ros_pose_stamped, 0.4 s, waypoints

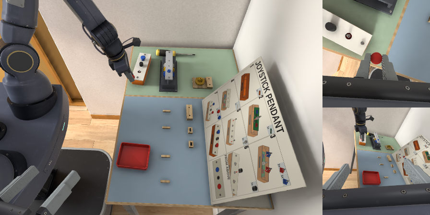R 330 -192 1121, 32 89 -32, 90 -18 40, 110. L 401 295 888, 28 7 -96, 27 -96 1, 22. Base. Camera 543 -302 1524, -1 57 -82, 100 4 1
right_pose: {position: {x: 0.3301, y: -0.1918, z: 1.1212}, orientation: {x: -0.545, y: -0.601, z: -0.540, w: 0.224}}
right_gripper: {position: 0.1100}
left_pose: {position: {x: 0.4010, y: 0.2954, z: 0.8878}, orientation: {x: -0.980, y: -0.133, z: -0.147, w: 0.016}}
left_gripper: {position: 0.0221}
base: {forward: 0.0000, left: 0.0000, turn_left: 0.000}

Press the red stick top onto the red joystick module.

right_pose: {position: {x: 0.3302, y: -0.1913, z: 1.1213}, orientation: {x: -0.545, y: -0.601, z: -0.540, w: 0.224}}
left_pose: {position: {x: 0.4027, y: 0.3642, z: 0.8839}, orientation: {x: -0.974, y: -0.170, z: -0.146, w: 0.022}}
left_gripper: {position: 0.0001}
base: {forward: 0.0001, left: 0.0000, turn_left: 0.000}
